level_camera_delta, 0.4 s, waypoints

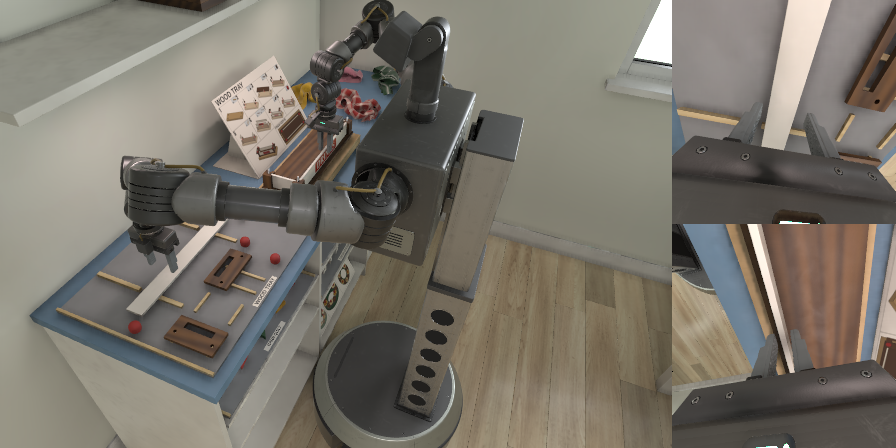R -12 839 1324, 0 100 0, -93 0 38, 20. L -428 876 802, 0 100 0, 93 0 -37, 59. Base. Camera 948, 2 67 74, 100 -3 0

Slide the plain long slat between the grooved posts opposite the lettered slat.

R500447499500500500500 L500543499500500500500 B500500500
